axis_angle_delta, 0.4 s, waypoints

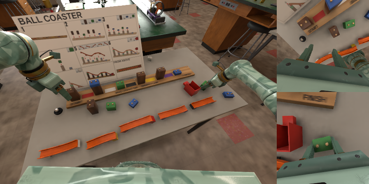R 610 -429 782, 27 26 -93, 68 -74 -1, 50. L 399 329 959, 0 0 -100, -43 -90 0, 64. Base. Head 1 54. Camera 157 2 1320, 59 1 -81, 2 -100 0

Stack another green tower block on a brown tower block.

right position: 0.2 2.1 6.8; rotation: -0.16 -0.13 -0.98 1.1; gripper: 3.6
left position: 0.0 0.0 0.0
base: 0.0 0.0 0.0
